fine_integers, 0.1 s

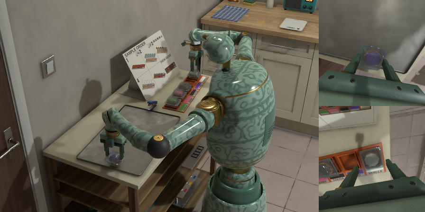R 467 -494 82, 0 0 -100, 7 -100 0, 79. L 466 447 51, 1 -1 -100, -99 -11 -1, 62. Base. Camera -431 1733 1275, 39 -76 -53, -89 -45 -1
46727,-49389,8185,-31348,-1087,-7,7867,46630,44733,5126,-23386,20920,-250,6181,0,0,0

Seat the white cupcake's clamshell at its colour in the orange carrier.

46715,-49392,8189,-31348,-1087,-8,7866,46628,44772,5065,-23451,20974,-198,5798,-3,-4,-1
